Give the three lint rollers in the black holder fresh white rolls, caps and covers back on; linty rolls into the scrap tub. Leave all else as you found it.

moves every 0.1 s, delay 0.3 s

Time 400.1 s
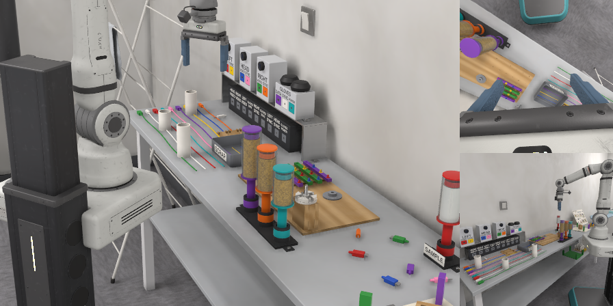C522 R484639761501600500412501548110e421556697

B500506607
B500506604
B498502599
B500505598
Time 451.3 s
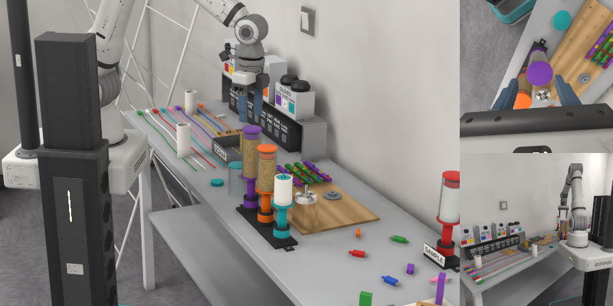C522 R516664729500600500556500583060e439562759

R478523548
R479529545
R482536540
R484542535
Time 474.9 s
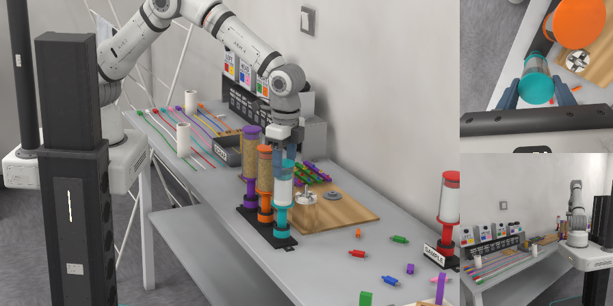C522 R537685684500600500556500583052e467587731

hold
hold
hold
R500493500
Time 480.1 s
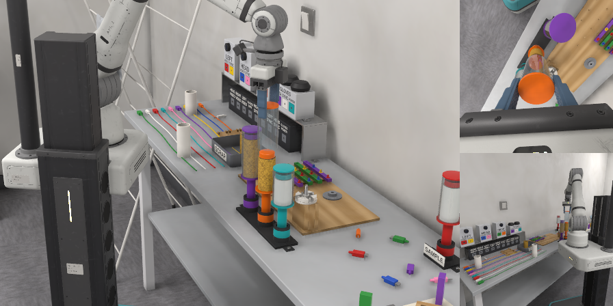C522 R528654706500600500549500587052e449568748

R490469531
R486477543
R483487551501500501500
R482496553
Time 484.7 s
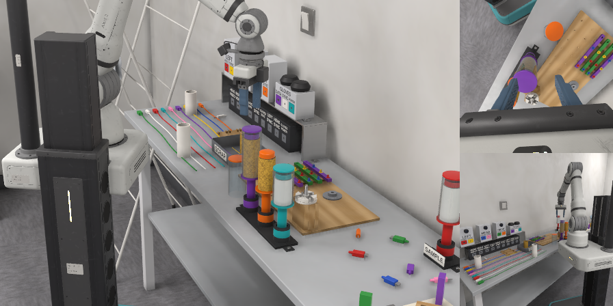C522 R518662733500600501549500587060e438562761

R514515458
R510512470
R507507481
R503503491
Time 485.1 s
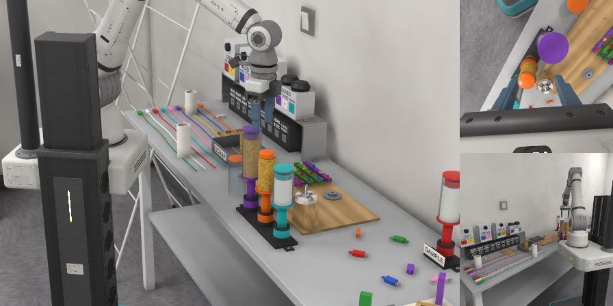C522 R524665715499600501549500587060e449567751

hold
R500500500
hold
hold
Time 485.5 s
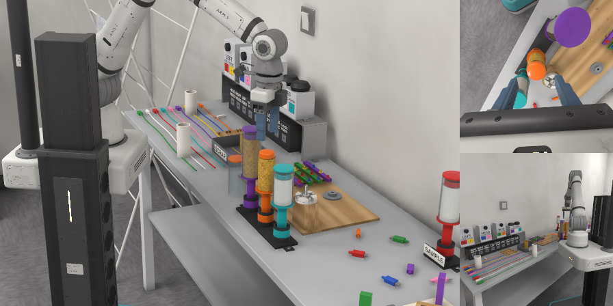C522 R527668706499600500548500587060e454571746

hold
R500505500
R500512500
R500523500
R500529500
R499526501
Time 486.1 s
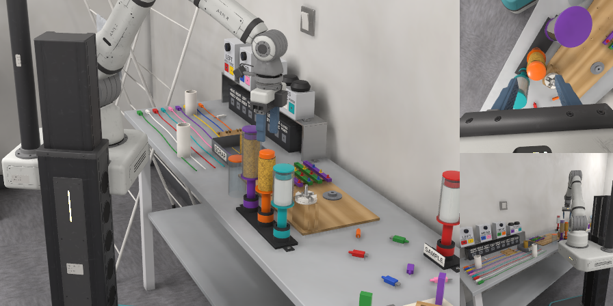C522 R527670706500600500549500587060e454571746

R500518501500500499467
R500509500
R499505500
hold
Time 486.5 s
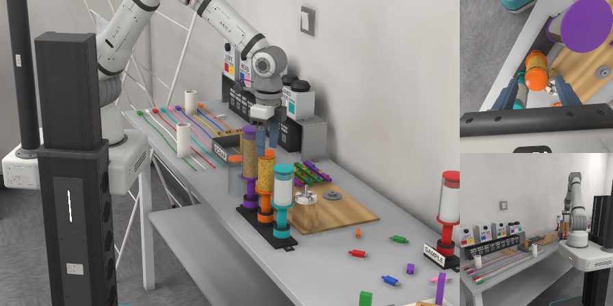C522 R527679706499600500548500587060e457574744

hold
hold
hold
hold
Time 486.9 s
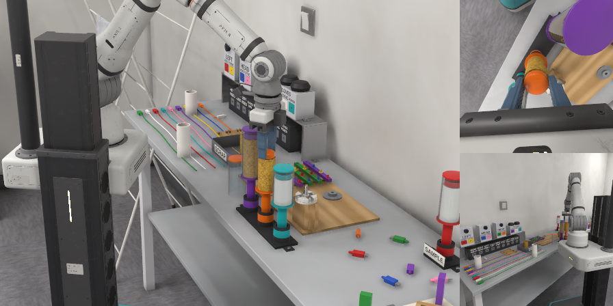C522 R527682706500600500548500587039e458574743

hold
R500497500
R500494500
R500490500
R500489500
R500489500
R500489500
R500492500
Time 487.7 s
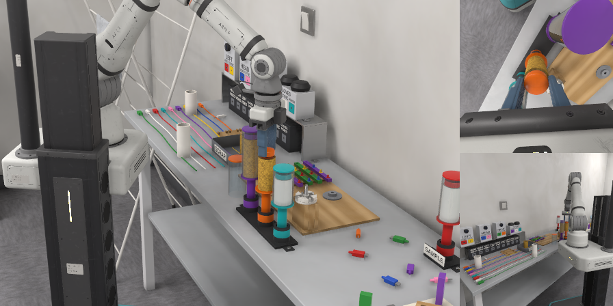C522 R527680706500600500548500587039e457574744

hold
hold
hold
R500494501
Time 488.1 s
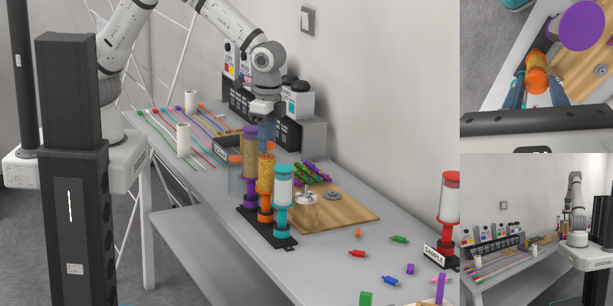C522 R527676706500600500548500587039e456573745

R499487503
R495477512
R490472522
R483475536
R479484546
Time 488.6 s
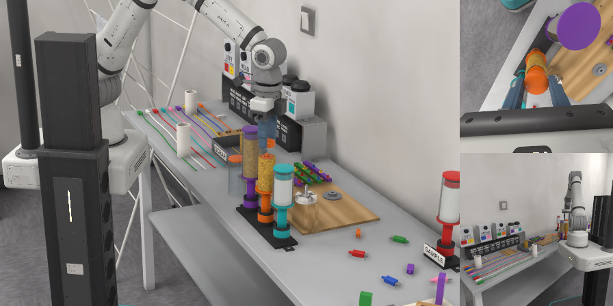C522 R527673706500600500549500587039e455572745

R476494551500500501500
R476500552
R476505552
R476508551
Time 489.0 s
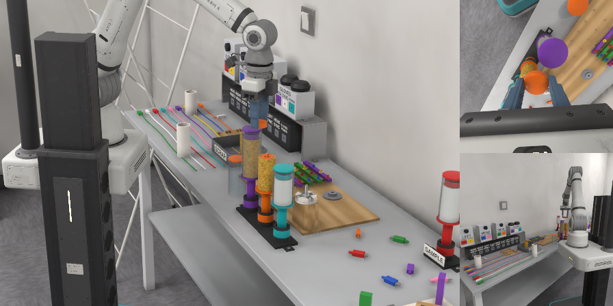C522 R521664719501600500548500587039e445565754

R476512551
R476516550
R477521548
R479526545
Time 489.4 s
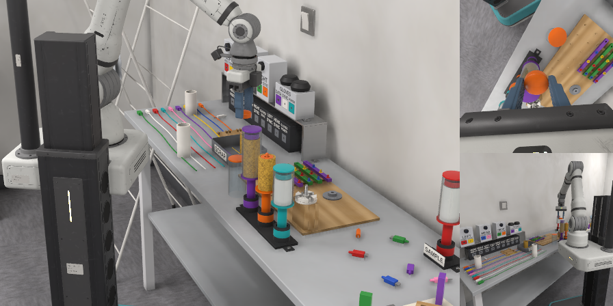C522 R513665737500600499549501587039e435560763

R481533541
R483538537
R484543532
R487547528
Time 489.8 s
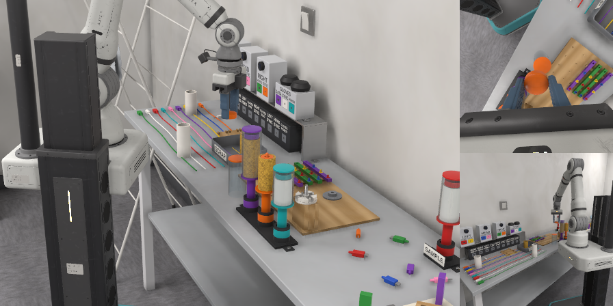C522 R502674758500600499548501587039e429559769

R489551522
R492553517
R493554513
R495555510
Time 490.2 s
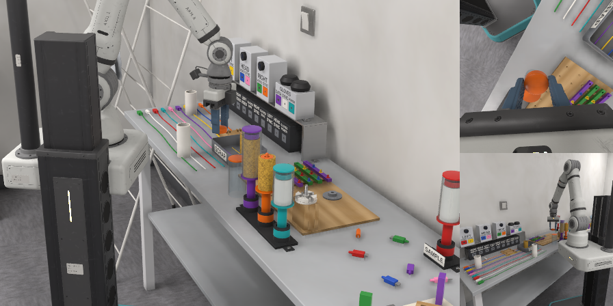C522 R496688770500600500548500587039e437561772

R497553506
R498549503
R499538502
R499527501
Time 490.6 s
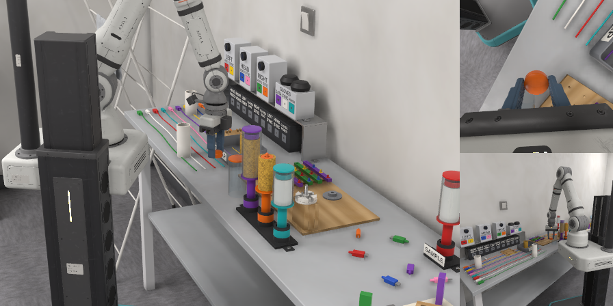C522 R493713778500600500548500588039e456569775

R500517500
R500512500500500500514
R500506500
hold
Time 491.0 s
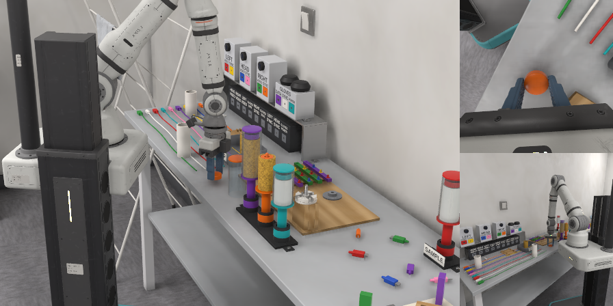C522 R492729779500600500548500588039e472580776

hold
hold
hold
R500494500
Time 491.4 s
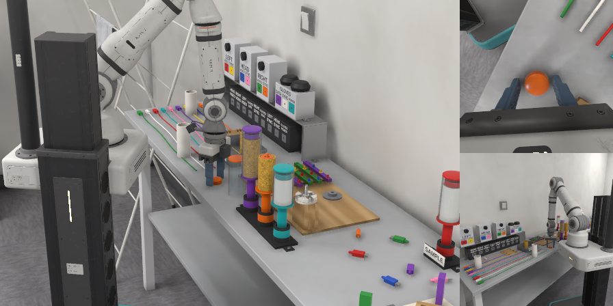C522 R492733779500600500548500588053e475583776

R500486500500500500507
R501472500
R501460499
R502449497
R502445495
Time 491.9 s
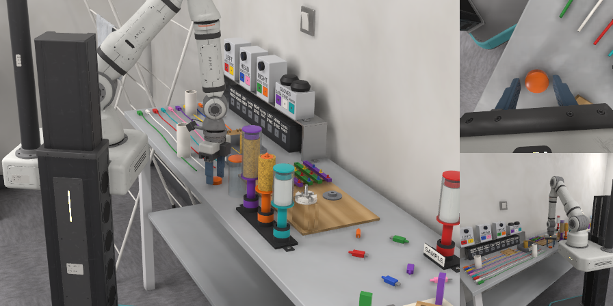C522 R492730779500600500548500588053e473581776

R505444492
R506444488
R508446483
R510447479
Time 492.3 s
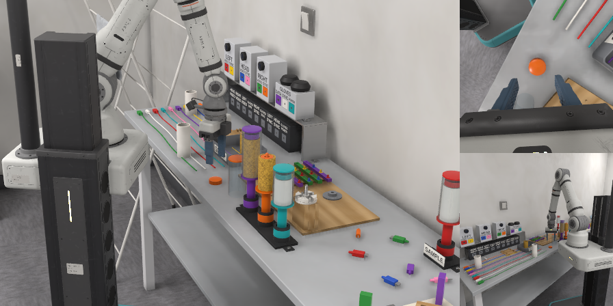C522 R493711778500600500548500588060e455568774

R513451474
R516455469
R518461463
R520467458
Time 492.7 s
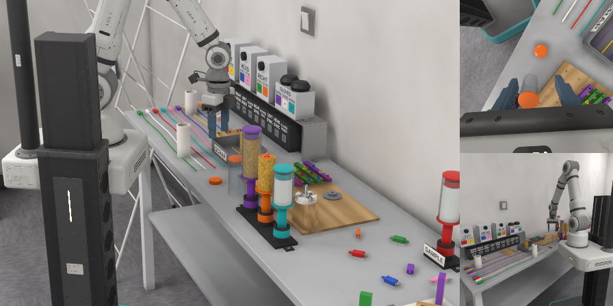C522 R496689771500600500548500588060e436560771

R522473454
R523479452
R524485450
R525490448
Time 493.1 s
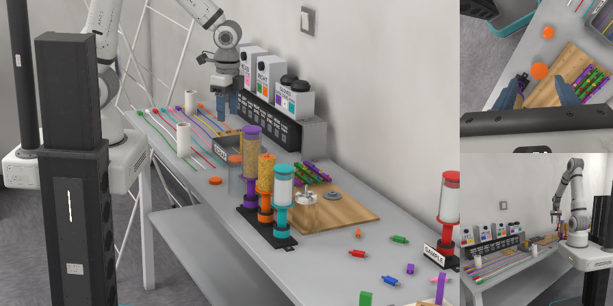C522 R503673757500600500549500587060e429559768

R525493448
R525495448
R524498448
R524503448
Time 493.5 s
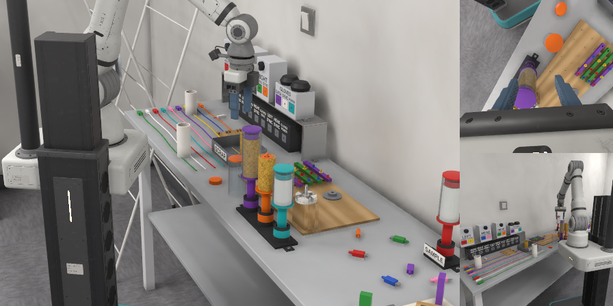C522 R512666737500600500548500587060e436561762

R521511453
R518517462
R511519477
R505516490
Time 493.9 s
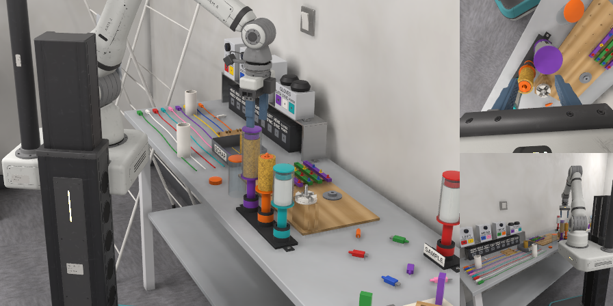C522 R522665717499600500548500587060e447566752

R501509498
R500503500
hold
hold
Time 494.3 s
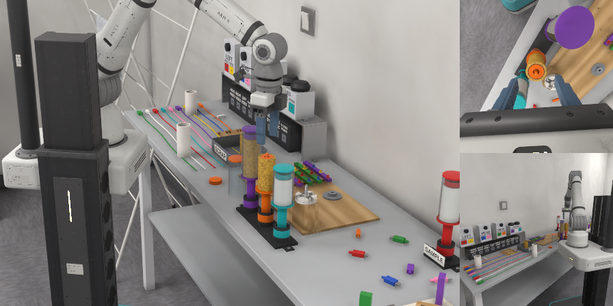C522 R527672706499600500549500587060e455572745

hold
R500506500
R500513500500500500497
R500524500500500500496
R500530500
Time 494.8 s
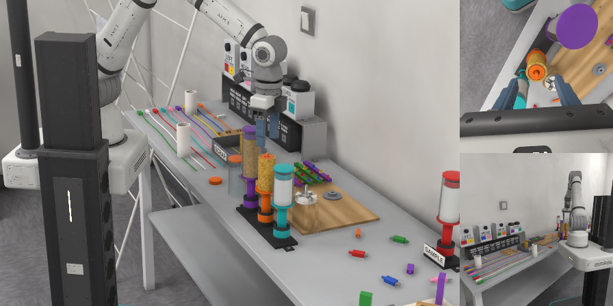C522 R527673706500600500549500587060e455572745

R500530501500500500497
R500525501
R500517500500500499497
R500511500
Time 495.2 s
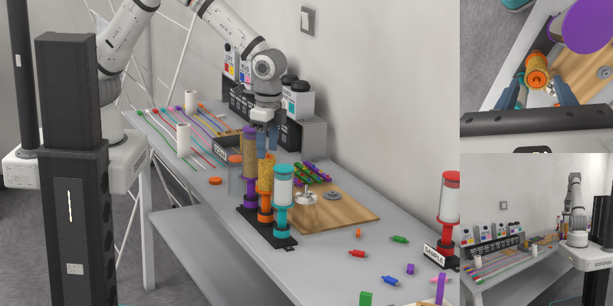C522 R527682706500600500549500587053e458574743

R500505500500500500497
R500502500
R500500500500500500497
hold
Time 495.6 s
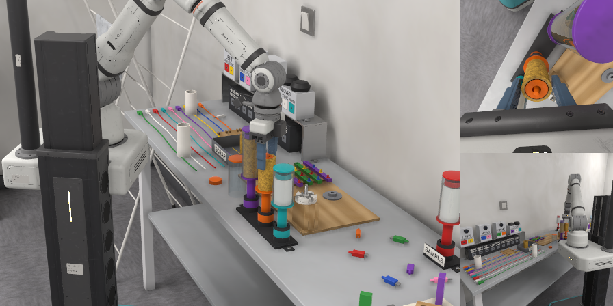C522 R528689706500600500548500587047e461577742

R500500500500500500497
R500500500
hold
R500500500500500500496
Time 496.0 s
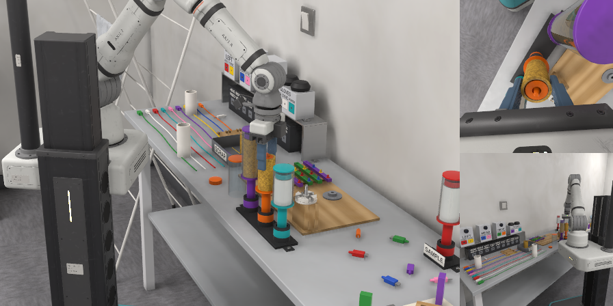C522 R528689706500600500548500587044e461577742

R500500500500500500509
R500500500500500500497
R500500500500500500496
R500500500500500500509
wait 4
R500494501500500500509
R500487501
R500477500
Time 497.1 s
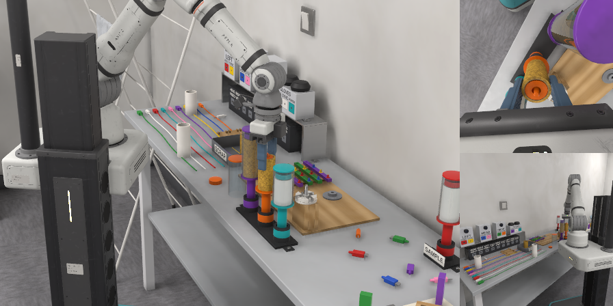C522 R528689706500600500548500587042e461577742

R500470500
R500465500
R500464500
R500465500
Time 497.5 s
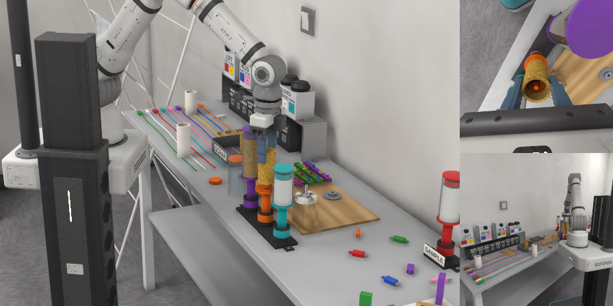C522 R527683706500600500548500587042e459575743

R501467500
R500473500
R500481500
R500491500
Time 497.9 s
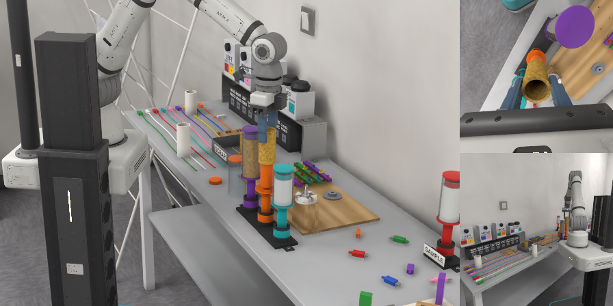C522 R527669706500600500549500587042e454572746

hold
hold
R500493501
R499485503500499500500
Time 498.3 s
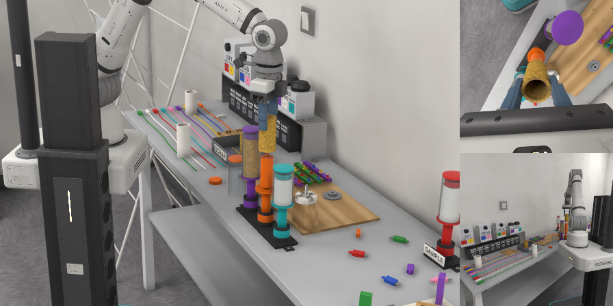C522 R527662706500600500549500587042e452570747

R498473511500497500500
R496467522500495500500
R494470538500495500500
R491480551500494500500
R489493558500494500500
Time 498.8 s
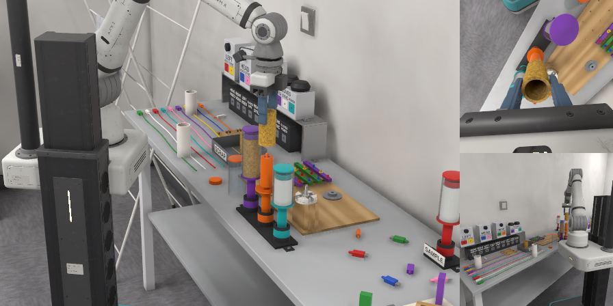C522 R527657707500600500547500588042e450568749

R489502559501494500500
R489509559501495500500
R489512558501494500500
R489515558500494500500
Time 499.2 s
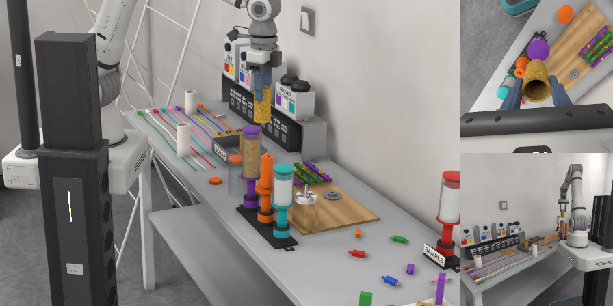C522 R524648725500600499540501592042e441563758

R489517557500494500500
R489518557501495500500
R489519557501495501500
R489518557501494501500
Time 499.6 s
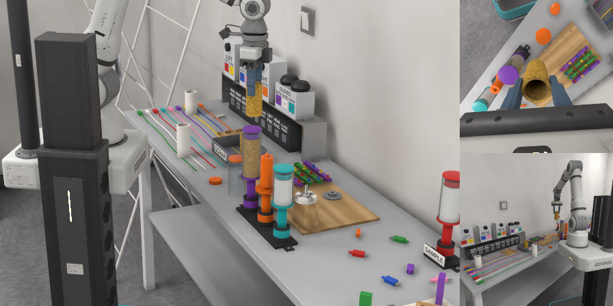C522 R519653749500600499532500595042e434560766

R490518557500494500500
R490518557501494500500
R489519557501494500500
R490519557501494500500
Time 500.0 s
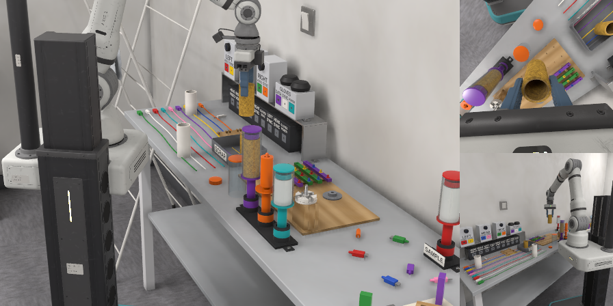C522 R514661771500600499525501597042e432559772

R490520557500495500500
R490521556500495500500
R490522555501494500500
R490524554501494500500
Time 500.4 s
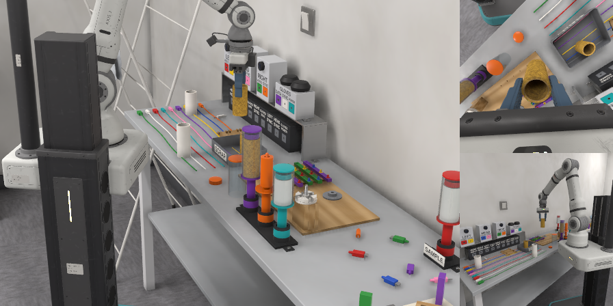C522 R510668794500600500517500599042e433560777

R490527553501494500500
R491532552501494500500
R492535548501494500500
R494539540500495500500
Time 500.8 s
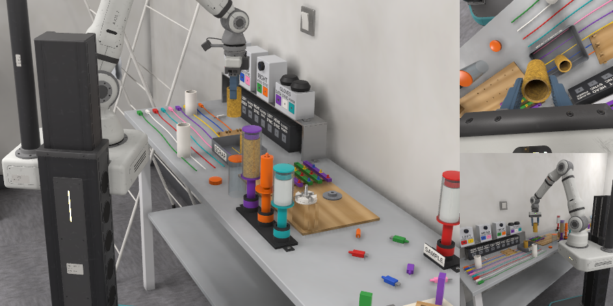C522 R505677816500600499509501600042e438562786

R496540530500496500500
R498533518501497500500
R499522508501497500500
R500511501
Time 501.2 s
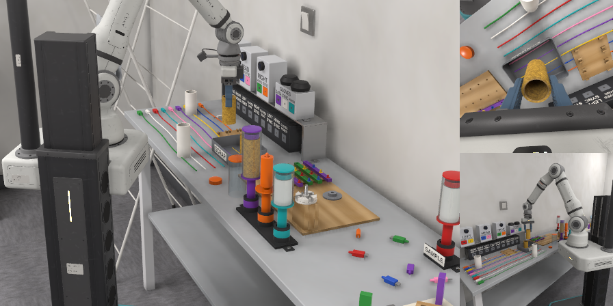C522 R501690835500600499501501600042e446568798

hold
hold
hold
R499504499
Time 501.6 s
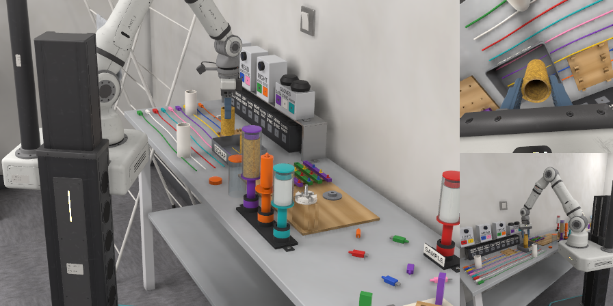C522 R501701840500600500497500600042e452572804

R498511499
R496522499
R496529499
R497528499
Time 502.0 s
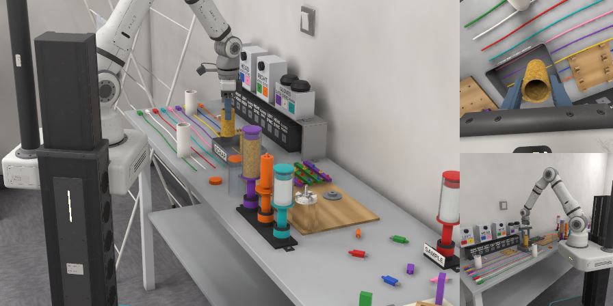C522 R501702840500600500497500600042e452572804

R498522499
R499515499
R499511499500500500515
R500506500
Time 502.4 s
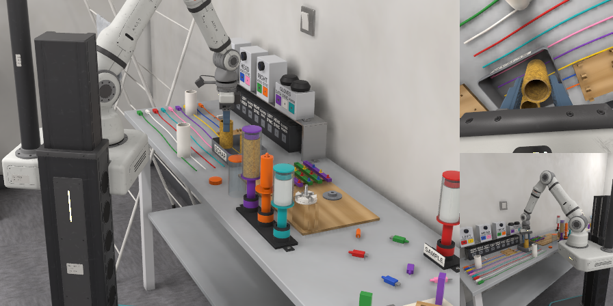C522 R499712840500600500497500600042e457577807

R500502500
hold
hold
hold
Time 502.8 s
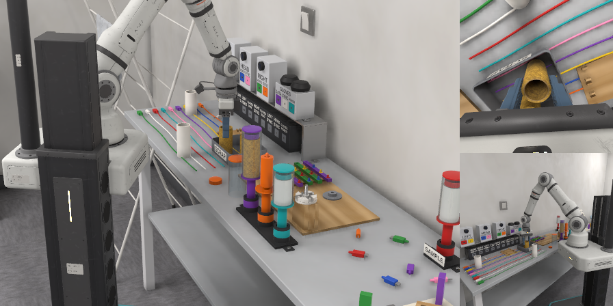C522 R499716840500600500497500600042e460579809

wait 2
R500493500
R500486500500500500503
R499475502500499500500
R498470507500497500500
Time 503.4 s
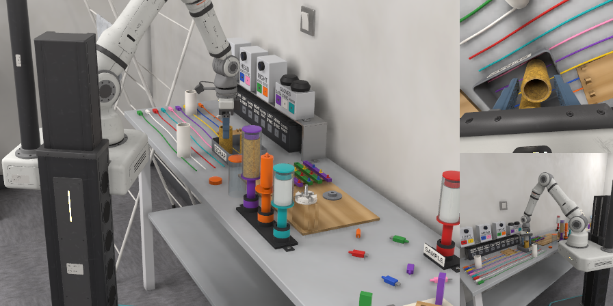C522 R499716840500600500497500600057e460579809

R494471522500495500500
R488478537500493500500
R485487550500492500500
R483493555500491500500
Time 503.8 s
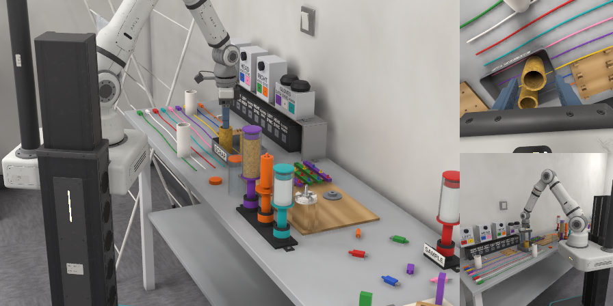C522 R499706841500600500495500600060e455575807

R483498556500491500500
R482500557500490500500
R482500557500490501500
R482499557501491501500
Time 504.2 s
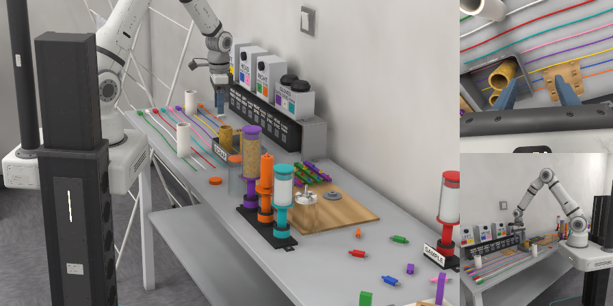C522 R492701861500600500483500599060e449575813

R483500556501491500500
R483500556501491500500
R483500556500491500500
R483499557500491500500
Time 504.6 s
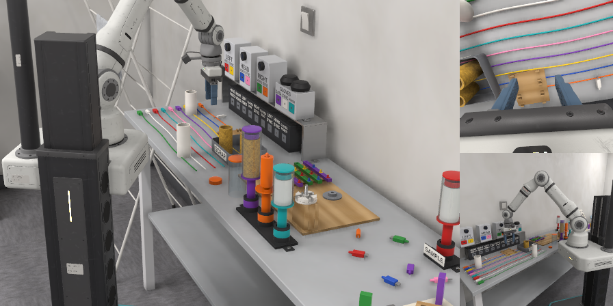C522 R485701884500600500471500596060e446580825

R482499557501490500500
R482499557501490500500
R483500556501491500500
R483500556501491500500
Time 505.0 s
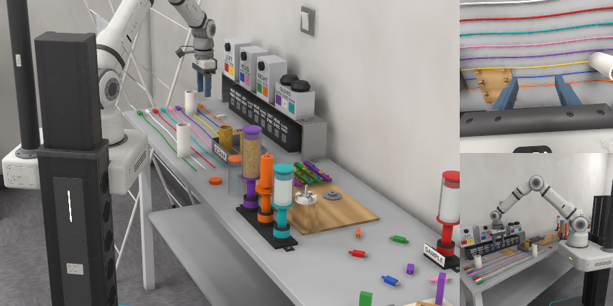C522 R477701906500600499459501591060e443589837

R484500553501491500500
R485499547500492500500
R490500534500495500500
R493500522501497500500
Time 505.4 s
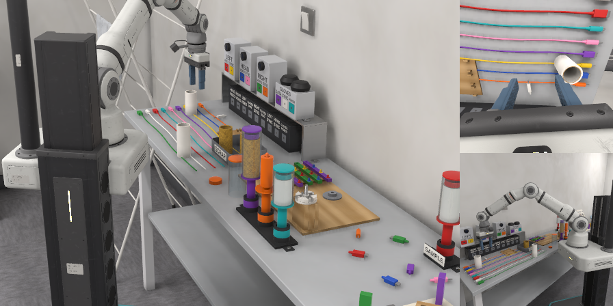C522 R470701929500600500447500585060e440601849

R497499510501498500500
hold
hold
hold
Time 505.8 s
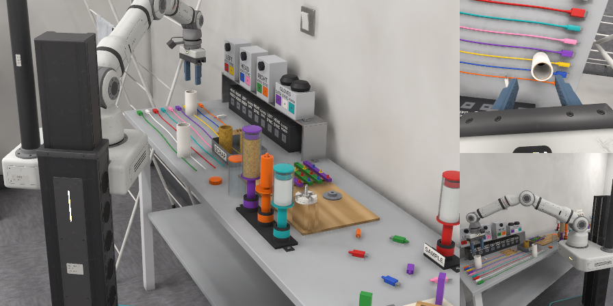C522 R466701941500600500441500581060e438613857

hold
R498505501
R497512502500500500497
R496523503
R496530503
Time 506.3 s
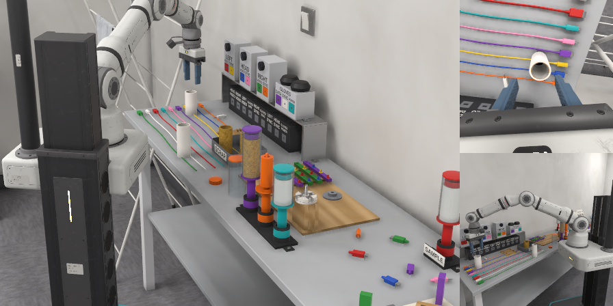C522 R466701942500600500441500581060e438614858

R497531501500500500497
R499526500
R500517499500500500497
R501511500
